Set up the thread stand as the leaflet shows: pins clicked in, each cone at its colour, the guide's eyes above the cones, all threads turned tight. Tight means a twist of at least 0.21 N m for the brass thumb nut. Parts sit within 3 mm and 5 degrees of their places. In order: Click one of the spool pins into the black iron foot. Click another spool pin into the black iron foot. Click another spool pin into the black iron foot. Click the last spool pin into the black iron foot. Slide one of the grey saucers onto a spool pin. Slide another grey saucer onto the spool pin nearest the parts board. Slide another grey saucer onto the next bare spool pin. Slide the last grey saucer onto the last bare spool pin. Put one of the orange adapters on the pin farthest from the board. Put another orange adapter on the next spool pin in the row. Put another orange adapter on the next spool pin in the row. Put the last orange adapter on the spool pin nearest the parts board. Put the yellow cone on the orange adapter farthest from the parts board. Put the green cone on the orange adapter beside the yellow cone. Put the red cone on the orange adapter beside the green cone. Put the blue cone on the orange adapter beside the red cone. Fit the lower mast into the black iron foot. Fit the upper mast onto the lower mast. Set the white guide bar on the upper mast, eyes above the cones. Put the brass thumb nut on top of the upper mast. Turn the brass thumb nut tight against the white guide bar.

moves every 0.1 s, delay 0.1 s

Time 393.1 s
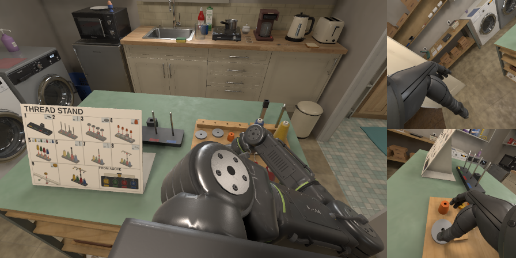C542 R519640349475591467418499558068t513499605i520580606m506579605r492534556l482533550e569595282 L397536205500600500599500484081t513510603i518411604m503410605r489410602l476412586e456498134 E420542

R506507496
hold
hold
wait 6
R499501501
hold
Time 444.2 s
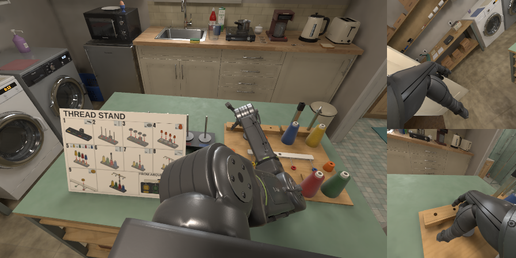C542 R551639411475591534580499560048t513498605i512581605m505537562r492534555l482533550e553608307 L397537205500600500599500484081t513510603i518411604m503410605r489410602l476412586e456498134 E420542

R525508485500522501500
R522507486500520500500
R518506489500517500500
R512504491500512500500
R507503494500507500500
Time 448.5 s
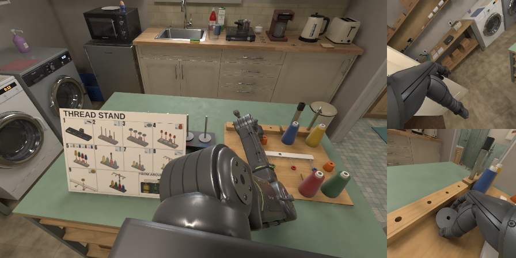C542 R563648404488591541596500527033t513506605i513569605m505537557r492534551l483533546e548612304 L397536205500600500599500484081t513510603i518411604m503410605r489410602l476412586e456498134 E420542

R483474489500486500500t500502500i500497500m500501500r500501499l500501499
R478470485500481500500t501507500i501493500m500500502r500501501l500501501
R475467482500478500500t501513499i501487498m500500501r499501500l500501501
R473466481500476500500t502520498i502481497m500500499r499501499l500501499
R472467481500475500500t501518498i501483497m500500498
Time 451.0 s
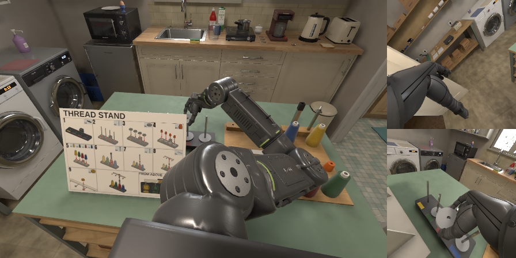C542 R490608386460591485464500593035t513505604i512570605m505537560r492534553l482533548e562593314 L397536205500600500599500484081t513510603i518411604m503410605r489410602l476412586e456498134 E420542

R461499525500476500500t500503500
R463499530500476501500i500497500
R465499532501476500500
R465499533501476500500r500500499e461476546
R465498532501476500500e457472545
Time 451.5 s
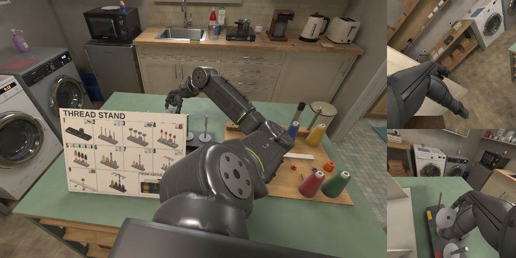C542 R474609397469590471434501575035t513505604i512570605m505537560r492534553l482533548e549588333 L397536205500600500599500484081t513510603i518411604m503410605r489410602l476412586e456498134 E420542

R465499532501477500500e450471543
R465499531501478501500e444469540
R469500528501480501500
R475501523501483500500
R485501517502489500500
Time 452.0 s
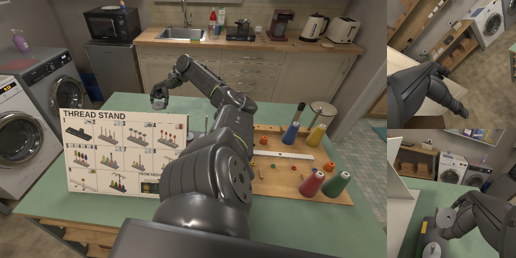C542 R459609409479590461412501548035t513505604i512570605m505537560r492534553l482533548e527575351 L397536204500600500599500484081t513510603i518411604m503410605r489410602l476412586e456498133 E420542

R493500511502494500500
R499499505
hold
hold
hold
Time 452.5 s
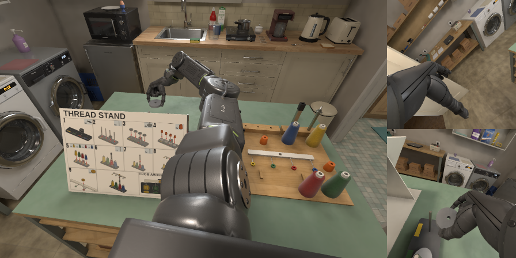C542 R456610413482590461409500541035t513505604i512570605m505537560r492534553l482533548e516568355 L397536204500600500599500484081t513510603i518411604m503410605r489410602l476412586e456498133 E420542

hold
hold
Rr500500501
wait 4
R502498498
hold
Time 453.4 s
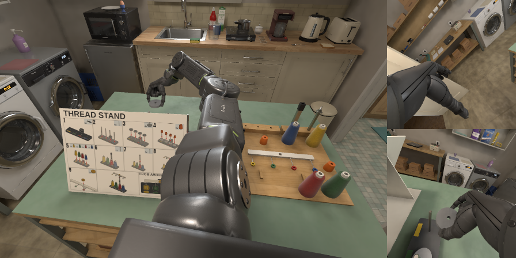C542 R456610414482591461409500541035t513505604i512570605m505537560r492534554l482533548e516568355 L397536204500600500599500484081t513510603i518411604m503410605r489410602l476412586e456498133 E420542

hold
hold
hold
R499499495
R497499491
R494499485
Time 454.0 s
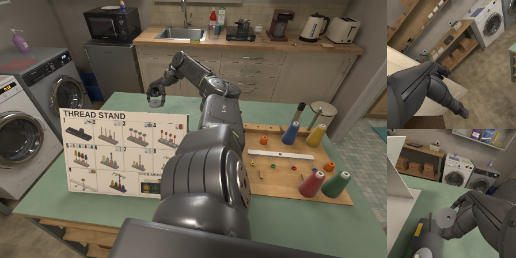C542 R456610413482591461409500541035t513505604i512570605m505537560r492534554l482533548e517568355 L397536204500600500599500484081t513510603i518411604m503410605r489410602l476412586e456498133 E420542

R491499481501500499500
R489499478
R489499477
R491501480501500500500
R494503485
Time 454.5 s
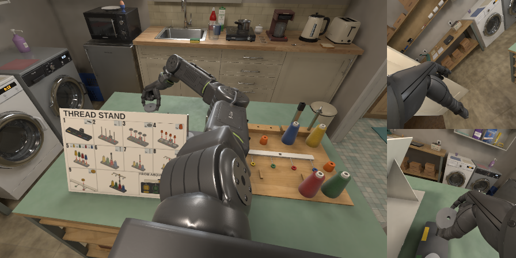C542 R452610405483591462409501541035t513505604i512570605m505537560r492534554l482533548e522573353 L397536204500600500599500484081t513510603i518411604m503410605r489410602l476412586e456498133 E420542

R497504491
R499505495
R500504497
hold
R501501499
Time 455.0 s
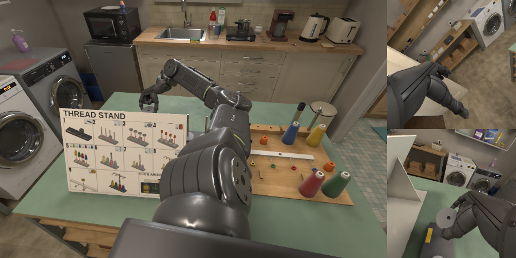C542 R451612402483591463409500541035t513505604i512570605m505537560r492534554l482533548e524575352 L397536204500600500599500484081t513510603i518411604m503410605r489410602l476412586e456498133 E420542

hold
hold
hold
R501503498e500498501
R501508498e500498501
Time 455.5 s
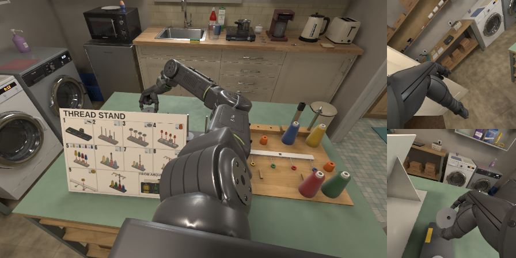C542 R451613403483591463409500541035t513505604i512570605m505537560r492534554l482533548e524575352 L397536204500600500599500484081t513510603i518411604m503410605r489410602l476412586e456498133 E420542

R501518499
R501526499
R502532499
R502535499
R502536499
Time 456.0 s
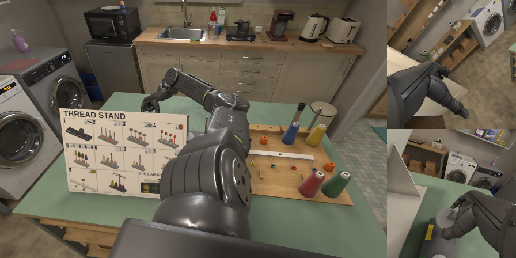C542 R451622403483591463409500541035t513505604i512570605m505537560r492534554l482533548e524577351 L397537204500600500599500484081t513510603i518411604m503410605r489410602l476412586e456498133 E420542

R501537499
R501536499
R501536499
R501531499
R501526498
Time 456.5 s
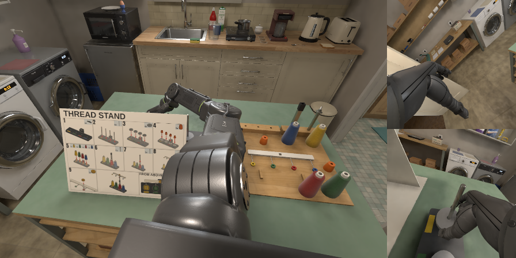C542 R451638403483591462409500541035t513505604i512570605m505537560r492534554l482533548e519583350 L397537204500600500599500484081t513510603i518411604m503410605r489410602l476412586e456498133 E420542

R501517498
R501510499
R502504499
Rt500502500
hold
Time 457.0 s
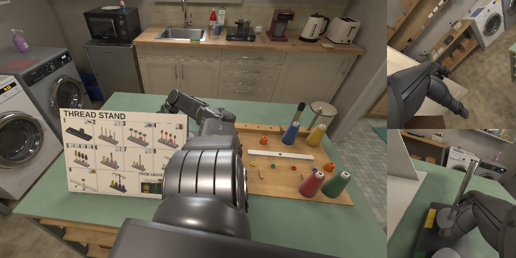C542 R451645403484591463409501541035t513505604i512570605m505537560r492534554l482533548e516587349 L397537204500600500599500484081t513510603i518411604m503410605r489410602l476412586e456498133 E420542

hold
Rt500501500i500499500
Rt501500500i500499500
Rt500499500i500501500
Rt500498500i500502500
Rt500497500i500502500
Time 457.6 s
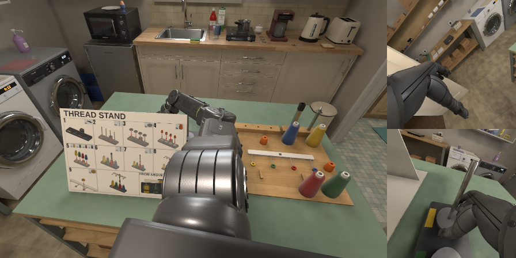C542 R451645403484591463409501541036t513505604i512571605m505537560r492534554l482533548e516587349 L397537204500600500599500484081t513510603i518411604m503410605r489410602l476412586e456498134 E420542

Rt500496500i500503500
Rt500492500i500510500m500500501r500500501l500500501
Rt500495500i501511500m500500502
Ri501509500r500500501l500500501
Ri500501500r500500501
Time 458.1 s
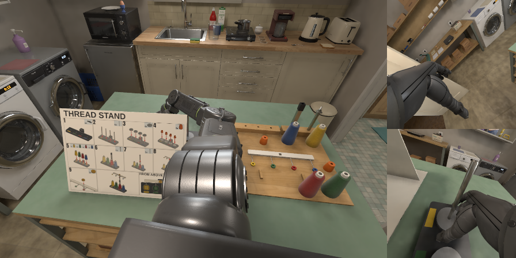C542 R451645403484591463409501541049t513497604i513582605m505537561r492534554l482533549e516587349 L397537204500600500599500484081t513510603i518411604m503410605r489410602l476412586e456498134 E420542

R500498499i500498500
R500496499i500497500
R501492501l501500501
R504486504
R508480510500501500500
R513475516500504500500e502483507
R520476522500508500500
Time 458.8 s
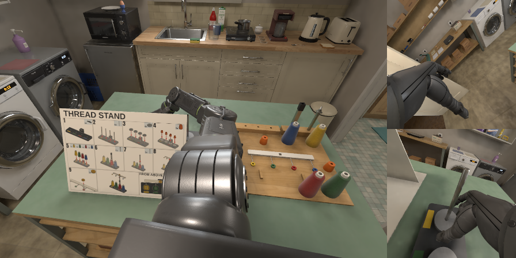C542 R452641404483591463409500542048t513498604i513581605m505537562r492534555l482533550e516585350 L397537204500600500599500484081t513510603i518411604m503410605r489410602l476412586e456498133 E420542

R527481526500513501500
R533488526500517501500
R538494524500520501500
R542498518500522500500
R545500511500524500500
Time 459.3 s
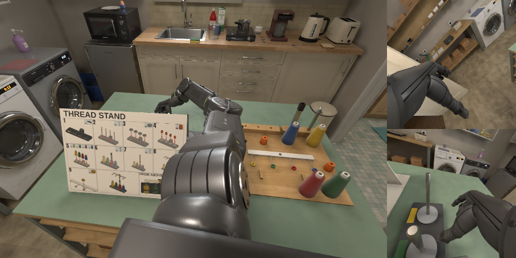C542 R462634415476591466418500558048t513498604i513581605m505537562r492534555l483533550e520580351 L397537204500600500599500484081t513510603i518411604m503410605r489410602l476412586e456498133 E420542

R547500503501524501500
R548499498501524501500
R550498494501524501500
R550498492500524501500e544511468
R550498491500524501500e537518465
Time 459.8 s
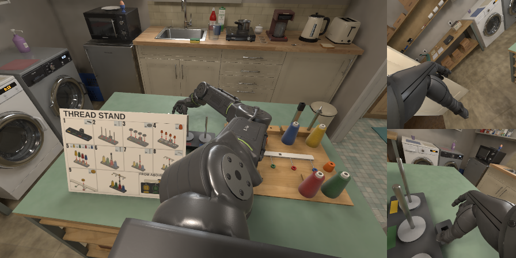C542 R481635418465591477443499582048t513498604i513581605m505537562r492534555l483533550e539582343 L397537204500600500599500484081t513510603i518411604m503410605r489410602l476412586e456499133 E420542

R549499492500524501500e530523463
R549499492500524501500e524523463
R549500492500523501500e518525464
R548500491500523501500e515523465
R548500491500523501500e511523466
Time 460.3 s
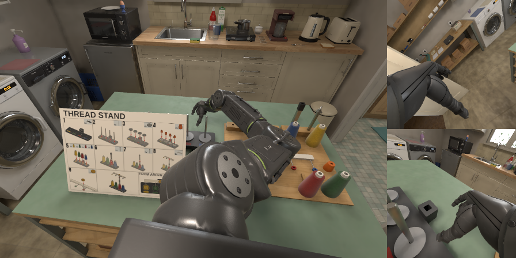C542 R502634416458590491475498597048t513498604i513581605m505537562r492534555l483533550e553590328 L397536205500600500599500484081t513510603i518411604m503410605r489410602l476412586e456498134 E420542

R547501489500524501500e509521466
R547501488500524501500
R546502486500524501500
R546502484500524501500
R546503483500524501500
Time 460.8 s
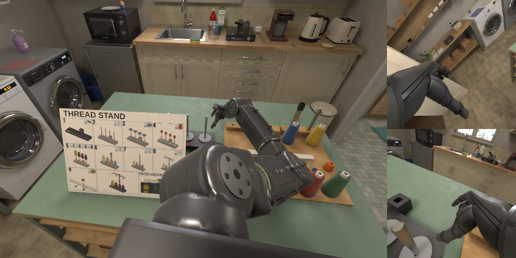C542 R522634413456590506510498600048t513498604i513581605m505537562r492534555l483533550e557598314 L397536205500600500599500484081t513510603i518411604m503410605r489410602l476412586e456498134 E420542

R545503482500523501500
R545503483500523500500
R545503483500523500500
R545503483500524500500
R545503483500524501500
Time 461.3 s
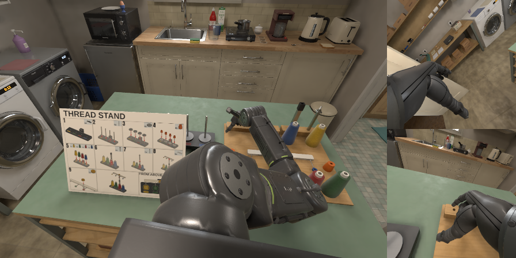C542 R541636407459589521543499590048t513498604i513581605m505537562r492534555l483533550e560602302 L397536205500600500599500484081t513510603i518411604m503410605r489410602l476412586e456498134 E420542

R545503483500524501500
R544503483500524501500
R544503483500524500500
R544503483500524500500
R542503484500523500500
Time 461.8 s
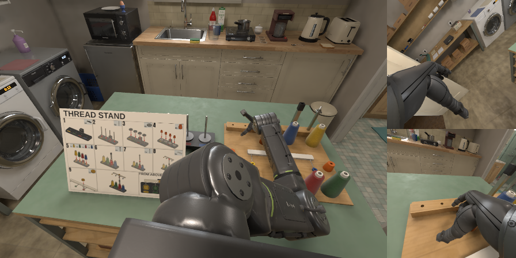C542 R561637401468588534571500570048t513498604i513581605m505537562r492534555l483533550e559606294 L397536205500600500599500484081t513510603i518411604m503410605r489410602l476412586e456498134 E420542

R539503486500521500500
R531502489500517500500
R522502492500512500500
R513501495500507500500
hold
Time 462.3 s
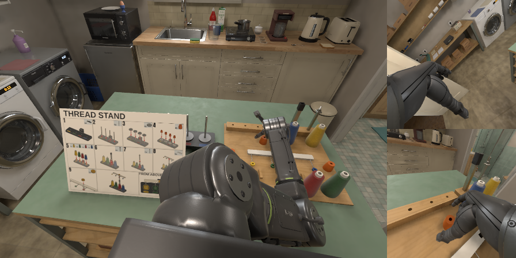C542 R576638396478588542588500547048t513498604i513581605m505537562r492534555l483533550e557609291 L397536205500600500599500484081t513510603i518411604m503410605r489410602l476412586e456498134 E420542

hold
hold
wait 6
R500500501
R499500501
hold
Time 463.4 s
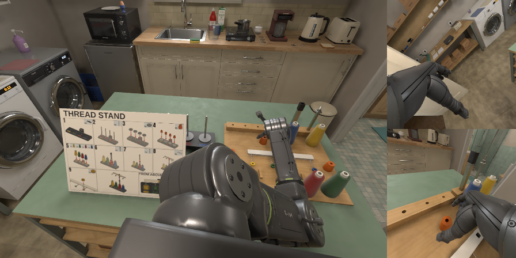C542 R578638395479588542589500545048t513498604i513581605m505537562r492534555l483533550e557609291 L397536205500600500599500484081t513510603i518411604m503410605r489410602l476412586e456498134 E420542

hold
hold
hold
Rt500507500i500493500
Rt500513500i500488500
Rt500513500i500487500
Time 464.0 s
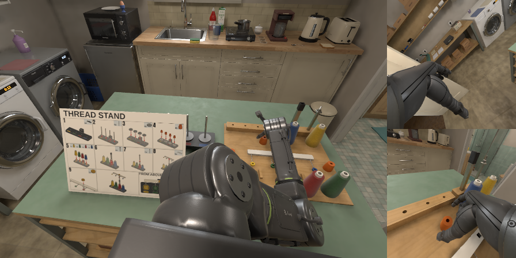C542 R578638396479588542589500545043t513501604i513577605m505537562r492534555l483533550e557609292 L397536205500600500599500484081t513510603i518411604m503410605r489410602l476412586e456498134 E420542

R500500499t500508500i500493500
Rt500506500i500494500l500500499
Rt499500500i500498500l500499500
R500500500t500502500i500497500
Rt500502500i500496500
Rt501512499i501487498m500500498r500500498l500501498
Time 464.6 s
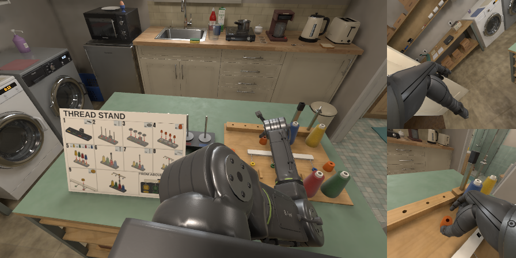C542 R578639395479588542589500545026t512512604i513565605m505537562r492534555l482533550e557609291 L397536205500600500599500484081t513510603i518411604m503410605r489410602l476412586e456498134 E420542

Rt500501500i500499500m500500501r500500501l500501500
Rt500499500i500504500r500500501
R500501499i499507501m500500501l500500501
R501502499
R501503499
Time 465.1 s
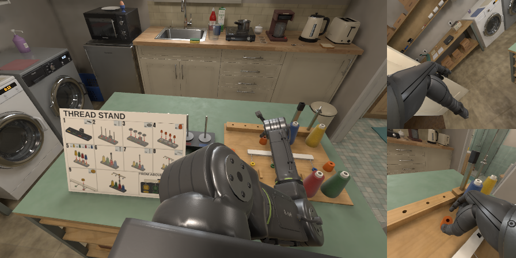C542 R578639396479588542589500545022t513515604i513563605m505537563r492534556l482533550e557609292 L397536205500600500599500484081t513510603i518411604m503410605r489410602l476412586e456498134 E420542

R500503500
R500503500
R500504500
R500505499
R500508499
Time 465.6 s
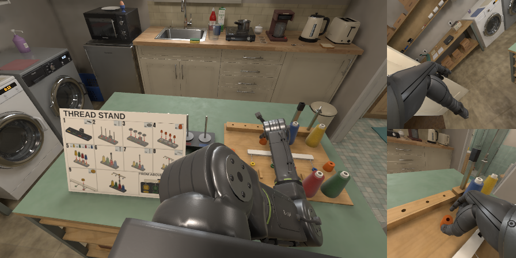C542 R578640396479588542589500545023t513515604i513564605m505537562r492534556l482533550e556609292 L397536205500600500599500484081t513510603i518411604m503410605r489410602l476412586e456498134 E420542

R500510499
R500511499
R500509500
hold
hold
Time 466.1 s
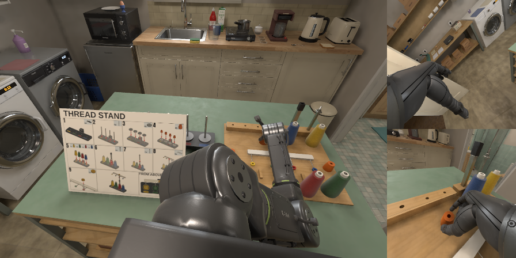C542 R578644396479588542589500545023t513515604i513564605m505537562r492534556l482533550e555610291 L397536205500600500599500484081t513510603i518411604m503410605r489410602l476412586e456498134 E420542

R500500499
R500500499
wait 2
Rt500505500i500495500
hold
Rt500505500i500495500
